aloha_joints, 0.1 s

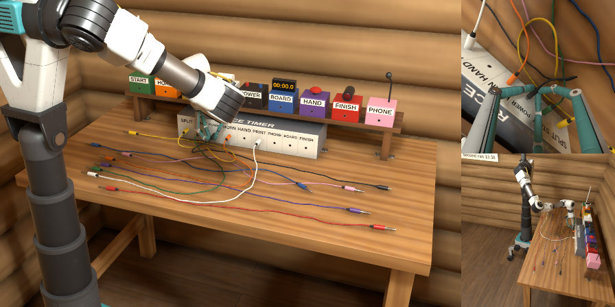R joints 43 33 -68 94 39 -78 -53, 614 -156 43, 25 -1 -97, -32 94 -9, 7, tips 0 -15 199, 4 4 195, -7 5 197. Torso joints 524. Base. Camera -824 -962 856, 79 40 -47, 45 -90 -1
[0.753, 0.577, -1.182, 1.644, 0.684, -1.369, -0.925, 0.04, 0.000, -0.015, 0.199, 0.004, 0.004, 0.195, -0.007, 0.005, 0.197, 0.524, 0.000, 0.000, 0.000]

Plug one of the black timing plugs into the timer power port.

[0.757, 0.570, -1.183, 1.631, 0.677, -1.358, -0.927, 0.17, 0.001, 0.021, 0.182, -0.014, -0.018, 0.182, 0.012, -0.017, 0.185, 0.524, 0.000, 0.000, 0.000]
